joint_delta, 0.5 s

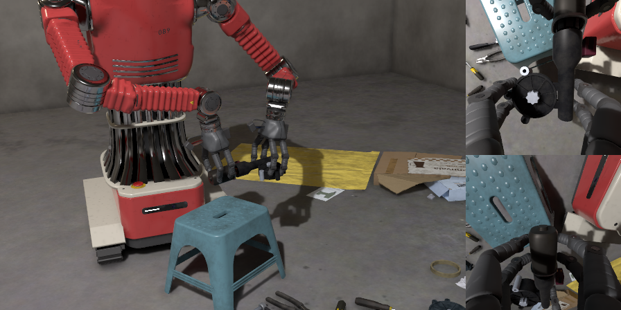R joints 93 -3 -106 93 64 -69 -88, 394 157 312, -9 15 -98, -98 -19 6, 38, tips 18 -26 146, 18 27 146, -18 27 146, -18 -26 146. L joints 11 42 -3 127 47 -89 36, 402 304 315, 4 -20 -98, -98 -17 0, 87, tips 19 54 147, 18 -49 147, -18 -50 146, -18 49 147. Torso joints 35. Camera 1903 -240 899, -91 26 -32, 29 96 -4

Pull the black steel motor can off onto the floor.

R513579483563492517493485t500528488i500460481m500460481r500539481 L497503506496509501492485t499467496i500546489m500546491r500457492 T501
